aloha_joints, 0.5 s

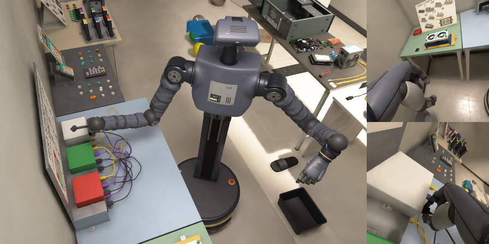R joints 6 18 47 96 -36 -112 85, 232 -637 132, -2 -9 -100, -84 -53 7, 5, tips 11 35 123, 15 66 126, 7 45 63, -10 43 56, -22 42 51. L joints -11 45 40 121 81 -97 -14, 365 401 292, -8 -18 -98, -90 43 0, 16, tips 15 -25 124, 15 -70 125, 6 -43 74, -10 -40 66, -21 -39 60. Torso joints 819. Base. Camera 1196 -3 1423, -67 -10 -74, -21 98 5
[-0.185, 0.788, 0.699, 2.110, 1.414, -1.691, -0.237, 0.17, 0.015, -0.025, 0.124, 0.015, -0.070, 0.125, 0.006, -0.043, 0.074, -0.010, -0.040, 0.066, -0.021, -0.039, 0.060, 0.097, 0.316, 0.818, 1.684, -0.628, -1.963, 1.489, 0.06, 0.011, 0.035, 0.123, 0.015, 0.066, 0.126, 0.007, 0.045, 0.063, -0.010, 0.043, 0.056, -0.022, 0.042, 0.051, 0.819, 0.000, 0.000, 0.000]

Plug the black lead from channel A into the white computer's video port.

[-0.185, 0.788, 0.699, 2.109, 1.414, -1.691, -0.238, 0.17, 0.015, -0.025, 0.124, 0.015, -0.069, 0.125, 0.006, -0.043, 0.074, -0.010, -0.040, 0.065, -0.021, -0.039, 0.060, 0.117, 0.283, 0.846, 1.723, -0.675, -1.951, 1.429, 0.34, 0.013, 0.011, 0.124, 0.015, 0.084, 0.125, 0.007, 0.044, 0.069, -0.010, 0.042, 0.059, -0.022, 0.041, 0.054, 0.819, 0.000, 0.000, 0.000]
